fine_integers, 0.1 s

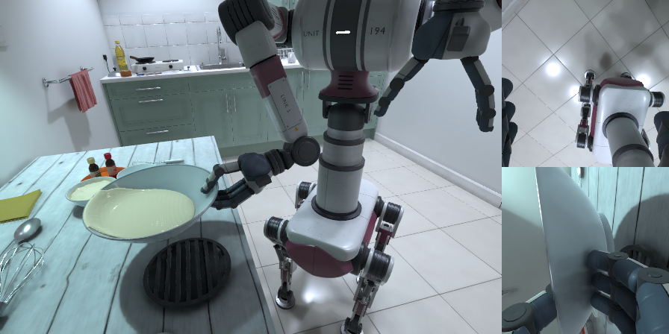R 583 -155 890, 73 -62 -27, -23 15 -96, 5, tips 0 -10 144, 23 11 147, 0 13 147, -23 11 147. L 427 222 1074, 0 0 -100, 0 -100 0, 126, tips 0 76 145, 23 -74 147, 0 -74 147, -23 -74 147. Camera 959 205 1210, -74 -49 -45, -53 85 -5
58323,-15534,89047,-9460,19642,-15050,531,0,-1010,14423,2303,1097,14697,0,1290,14743,-2303,1067,14720,42739,22249,107395,-31413,-24,-1,12610,0,7574,14486,2303,-7407,14654,0,-7407,14654,-2303,-7407,14654

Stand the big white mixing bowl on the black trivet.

58899,-11786,88702,-10199,18228,-14995,0,0,1180,13089,2303,-563,14035,0,-604,13943,-2303,-647,13968,42643,22270,107450,-31419,-23,-18,12610,0,7575,14486,2303,-7407,14654,0,-7406,14654,-2303,-7406,14654
